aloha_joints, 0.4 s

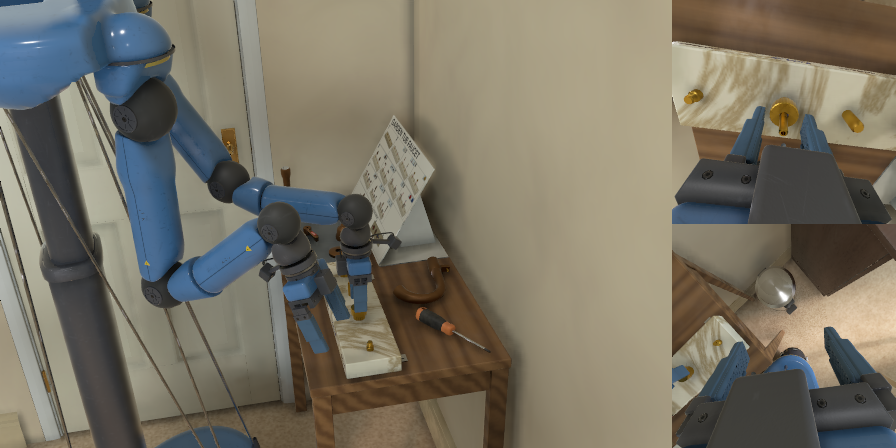R joints 40 -10 140 0 -108 0, 331 -426 219, 29 -24 -93, -64 -77 0, 94. L joints -45 33 61 0 -94 -146, 469 -168 88, 0 0 -100, 18 98 0, 46. Torso joints 771. Base. Camera 52 -1477 1009, 24 85 -47, 95 -30 -6
[-0.777, 0.573, 1.057, 0.004, -1.632, -2.547, 0.49, 0.702, -0.168, 2.437, 0.005, -1.883, -0.006, 1.00, 0.771, 0.000, 0.000, 0.000]

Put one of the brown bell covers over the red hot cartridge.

[-0.740, 0.528, 1.304, 0.005, -1.831, -2.549, 0.69, 0.700, -0.169, 2.438, 0.004, -1.884, -0.004, 1.00, 0.770, 0.000, 0.000, 0.000]
